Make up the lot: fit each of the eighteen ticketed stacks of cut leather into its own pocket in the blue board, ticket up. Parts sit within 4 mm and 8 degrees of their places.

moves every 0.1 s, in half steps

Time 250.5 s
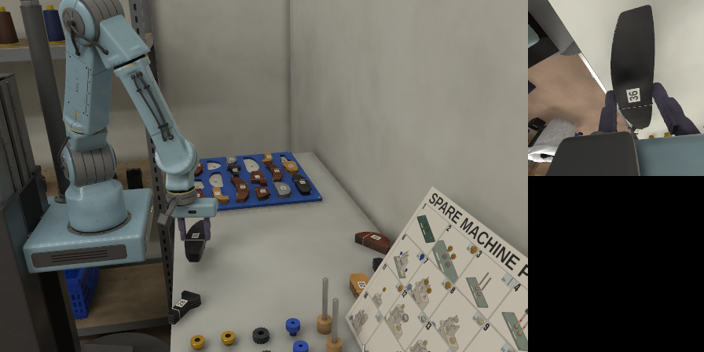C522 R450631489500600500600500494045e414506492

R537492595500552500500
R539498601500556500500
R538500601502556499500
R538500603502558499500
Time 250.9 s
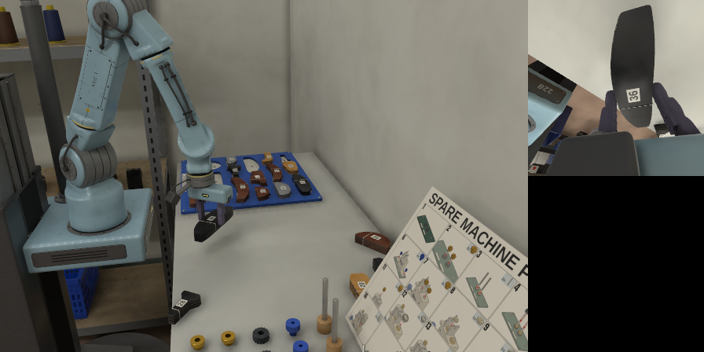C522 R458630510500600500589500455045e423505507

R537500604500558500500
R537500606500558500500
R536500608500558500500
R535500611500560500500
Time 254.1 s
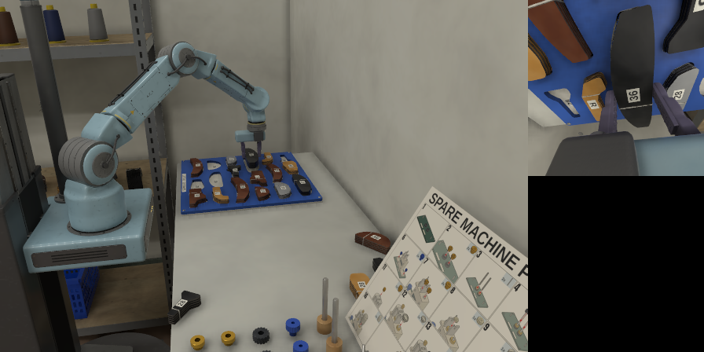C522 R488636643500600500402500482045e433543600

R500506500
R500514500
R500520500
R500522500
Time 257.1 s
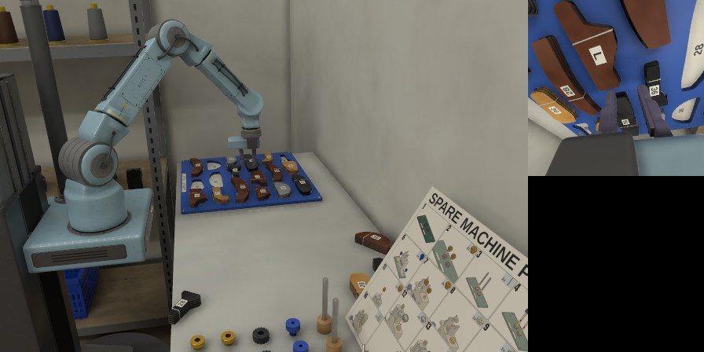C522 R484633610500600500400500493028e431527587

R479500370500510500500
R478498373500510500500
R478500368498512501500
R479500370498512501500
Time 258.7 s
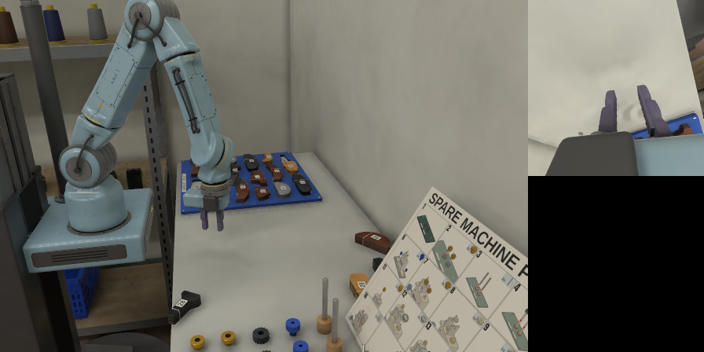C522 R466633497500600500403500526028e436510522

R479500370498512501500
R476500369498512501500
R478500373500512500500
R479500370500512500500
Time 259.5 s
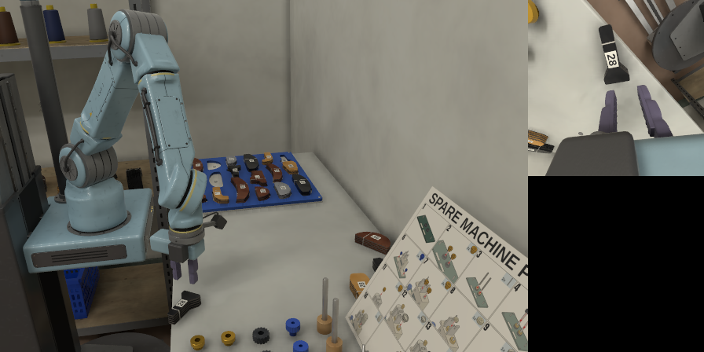C522 R458634445499600500409499541028e435518490

R490506444500504500500
R493508466
R497510482499502498500
R500514494
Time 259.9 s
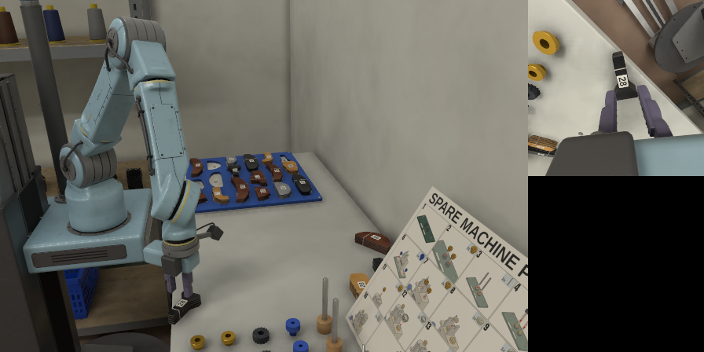C522 R456636438500600500409500542028e435521485

R501516497
R502514499
R501508502
R500504500
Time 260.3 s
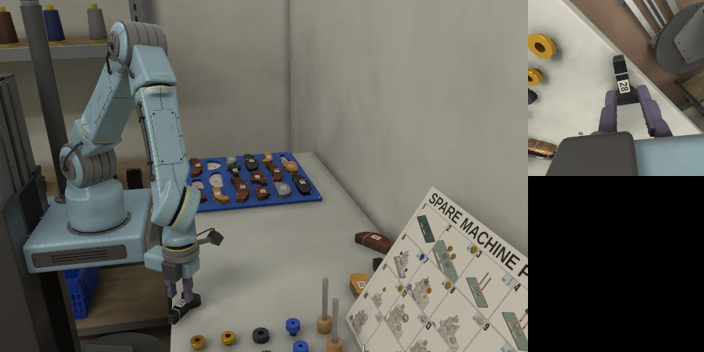C522 R456638438500600500409500542028e436522483

hold
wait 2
R501506502
R503512503
R503518503
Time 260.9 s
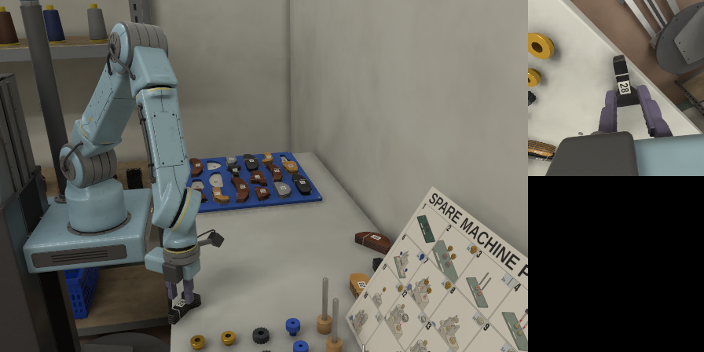C522 R457639438500600500409500542028e436523483

R501518502
R497516499
R499510498
R500506500
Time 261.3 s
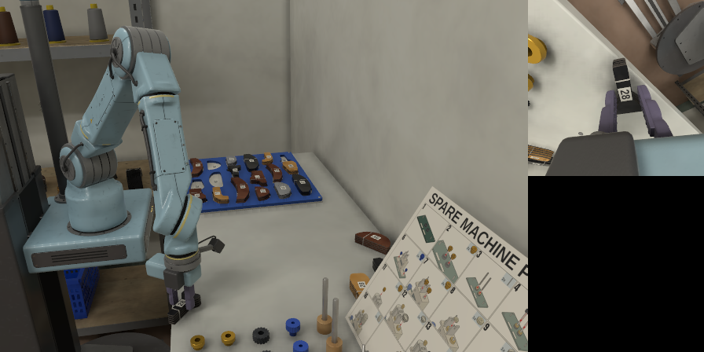C522 R457643438500600500409500542028e437525481

hold
hold
R500500500500500500482
hold
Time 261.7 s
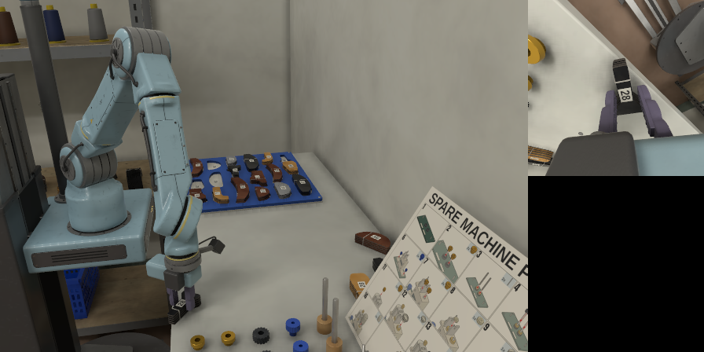C522 R457643438500600500409500542028e437525481

hold
hold
hold
hold
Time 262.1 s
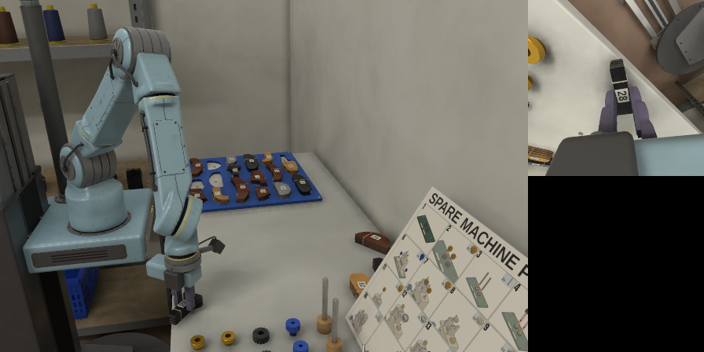C522 R457643438500600500409500542017e437525481

hold
hold
R500488500
R500474500
R500464504500498500500
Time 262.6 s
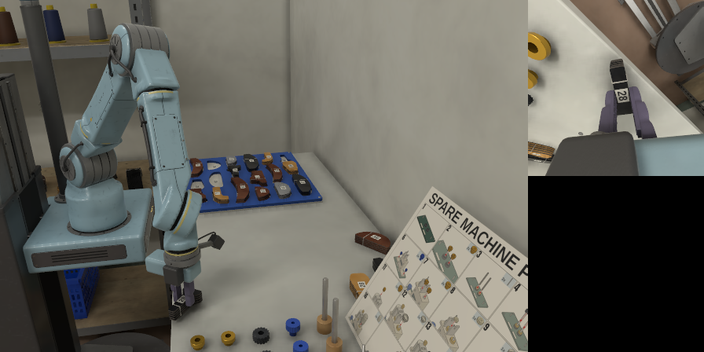C522 R457640439500600500409500542017e437524482

R504460509500494500500
R507460527501486502500
R513464547500478500500
R519474572500464500500
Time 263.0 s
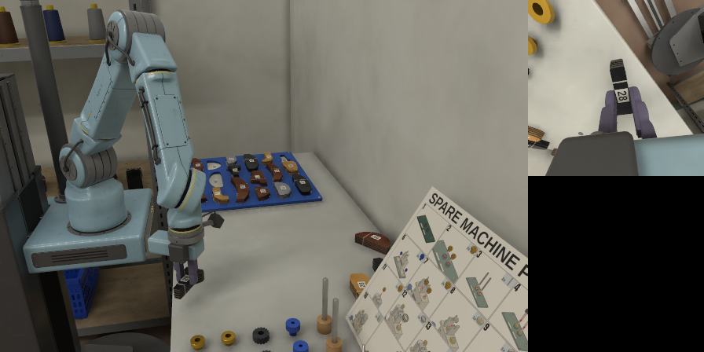C522 R459631446500600500405500530017e434518489

R525486591500454500500
R531494613500444500500
R532498623500438500500
R533500627500436500500
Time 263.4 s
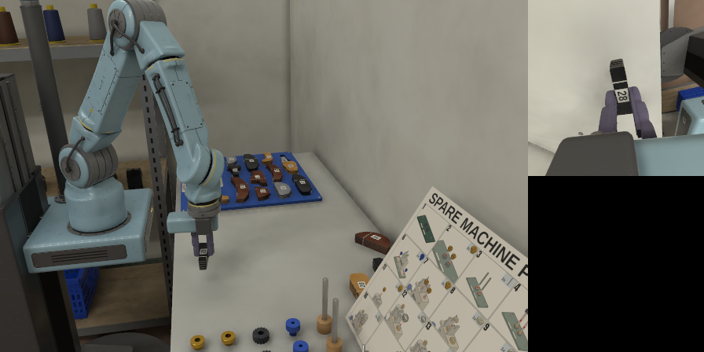C522 R465630471500600500401500487017e432512501

R533500627500436500500
R534500629500436500500
R534500629500436500500
R535500631501436502500
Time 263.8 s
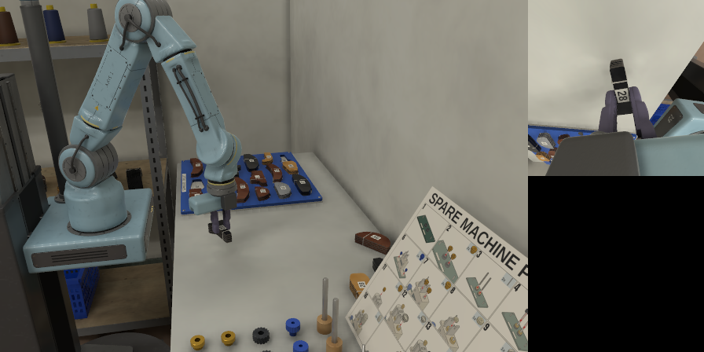C522 R472630499500600499418500442017e433509513

R534500629501436502500
R534500629502436499500
R534500629502436499500
R534500629500436500500
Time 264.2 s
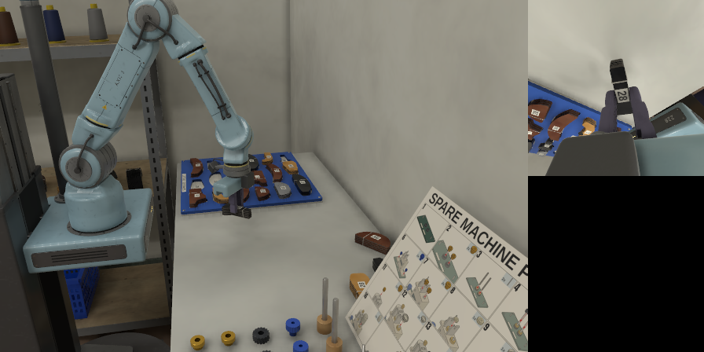C522 R479630526500600500454500411017e436509525

R534500629500436500500
R535500631500434500500
R534500629502436499500
R533500627502436499500e528522541
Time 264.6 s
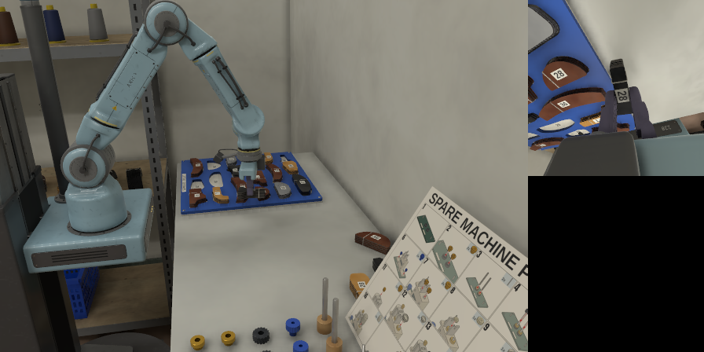C522 R486630555500600500502500400017e440513537

R533498627500436500500e530526542
R535500626500436500500
R534500629500436500500
R533500627502436499500
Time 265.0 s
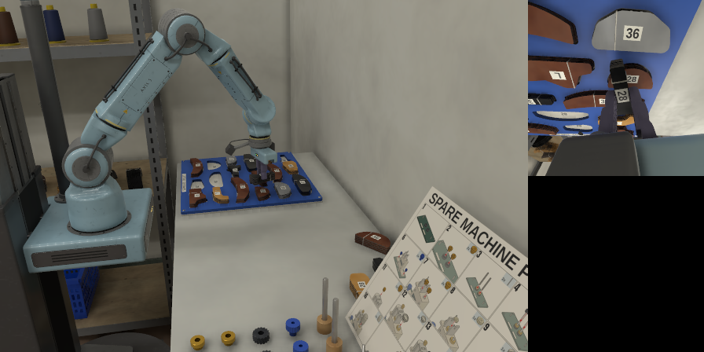C522 R493630582500600499548500412017e447519547

R533500627502436499500
R534500629500436500500
R534500629500436500500
R534500629502436499500
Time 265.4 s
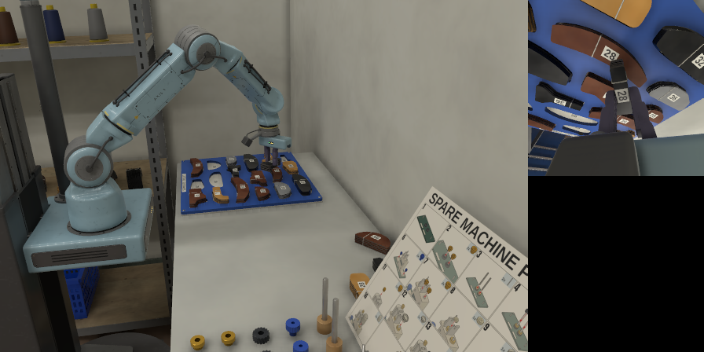C522 R500630610499600499584500446017e454530559

R533502627502438499500
R532500619502440499500
R530500615500442500500
R527502601500450500500
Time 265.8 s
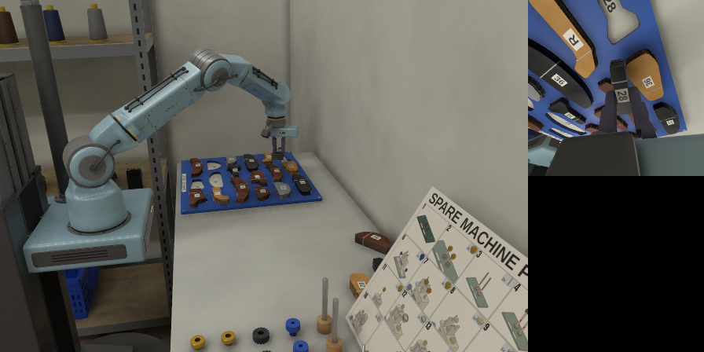C522 R506630636499600499599501487017e459547574

R523504588502456499500
R522504573501462497500e492574570
R519504561499468498500
R512506549500476500500
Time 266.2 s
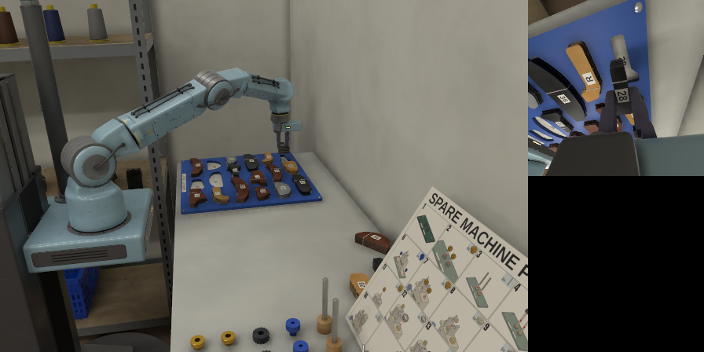C522 R509631650500600499599500511017e458564589

R510510528502486499500
R504514516502492499500
R502516506
R503518501
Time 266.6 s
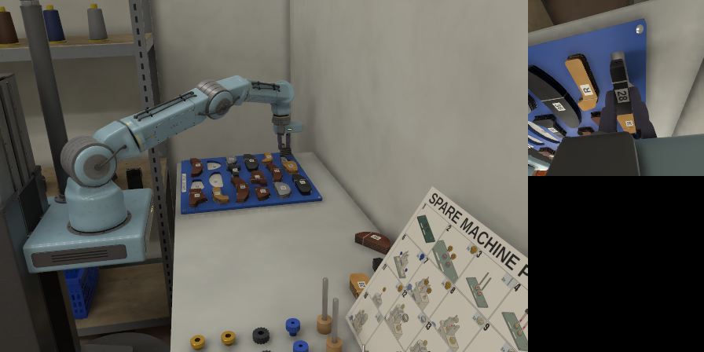C522 R511634654500600500598500519017e457572593

R500516500
R500510500
R500506500
hold
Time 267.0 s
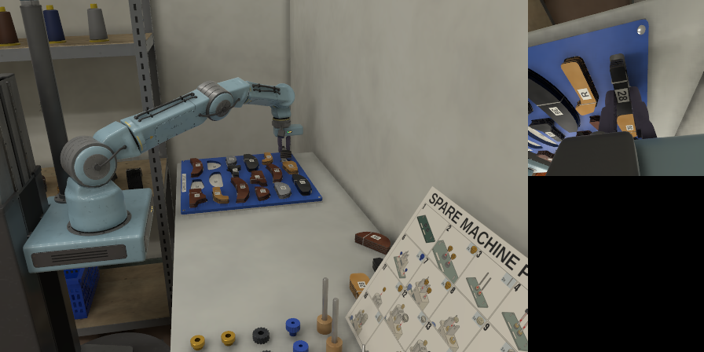C522 R511636654500600500598500519017e458573593

hold
hold
R502506499
R502514499
R500520500
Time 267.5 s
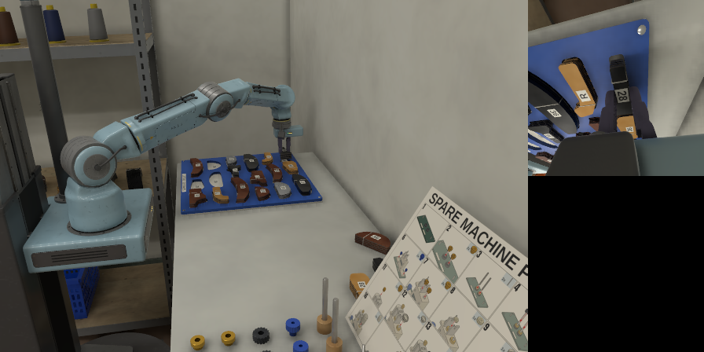C522 R511638654500600500598500519017e458574593

R500520500
R500518500
R500514500
hold
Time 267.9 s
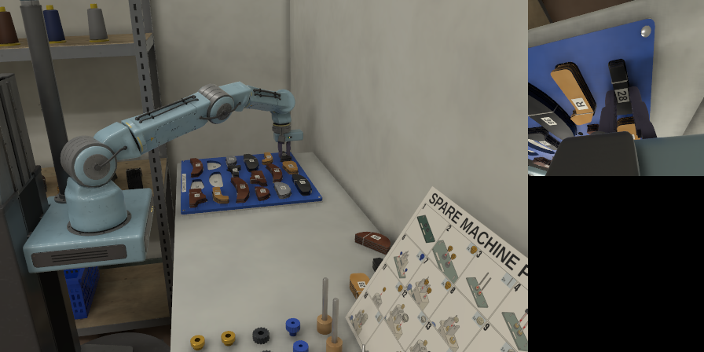C522 R511642654500600500598500519017e458576594

R500502500
R500502500
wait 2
R500502500500500500510
R500502500500500500506
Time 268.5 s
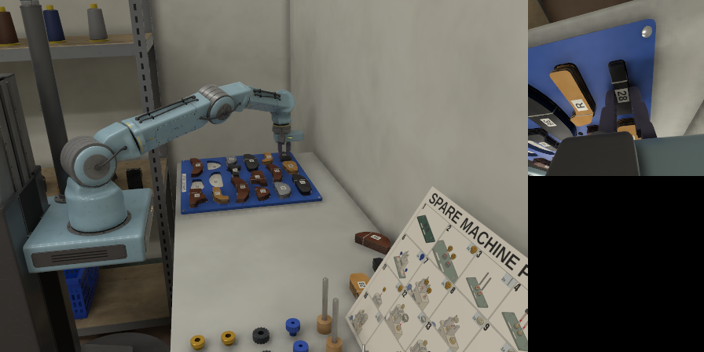C522 R511642654500600500598500519018e458576594

hold
hold
R500492500
R497482499
